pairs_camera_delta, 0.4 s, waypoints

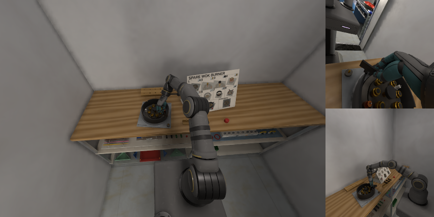R -4 21 749, 7 79 60, -77 43 -48, 0, tips 12 33 104, 20 45 105, 5 46 104. Base. Camera 694, 0 -65 -76

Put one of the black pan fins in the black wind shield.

position x=+0 y=+2 z=+1 rotation rx=-1.0 ry=+2.2 rz=-0.6 thumb thumb_x=+3 thumb_y=+18 thumb_z=-8 index index_x=-3 index_y=-10 index_z=-5 middle middle_x=-1 middle_y=-9 middle_z=-5 | base forward=+0 left=+0 turn_left=+0.0
